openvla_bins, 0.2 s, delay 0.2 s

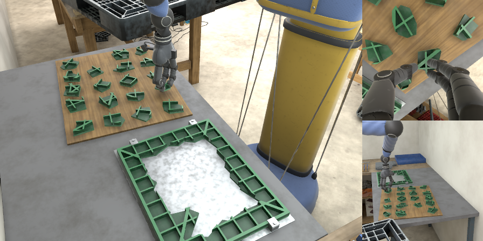R -64 -142 1219, 0 76 65, 40 -60 70, 21, tips 0 -23 176, 15 20 177, -15 22 178. Base. Camera 754, 0 -76 -65

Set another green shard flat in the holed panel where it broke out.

128 126 120 128 127 127 10 128 128 128 128 128 128 128 128 128 128 128 128
